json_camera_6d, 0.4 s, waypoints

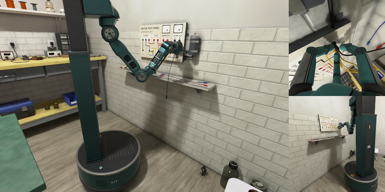R 272 -360 1234, 25 8 97, -83 53 17, 20, tips 0 -18 152, 16 9 152, -16 9 152. Base. Camera 1133, 1 -93 -37
{"arm": {"position": [0.272, -0.360, 1.234], "rotation": [0.499, 0.844, -0.197, -0.831, 0.531, 0.168], "gripper": 0.020, "thumb": [0.000, -0.018, 0.152], "index": [0.016, 0.009, 0.152], "middle": [-0.016, 0.009, 0.152]}, "base": [0.000, 0.000, 0.000]}

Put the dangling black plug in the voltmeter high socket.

{"arm": {"position": [0.270, -0.361, 1.222], "rotation": [0.502, 0.842, -0.196, -0.829, 0.533, 0.168], "gripper": 0.023, "thumb": [0.000, -0.019, 0.152], "index": [0.016, 0.010, 0.152], "middle": [-0.017, 0.009, 0.153]}, "base": [0.000, 0.000, -0.001]}
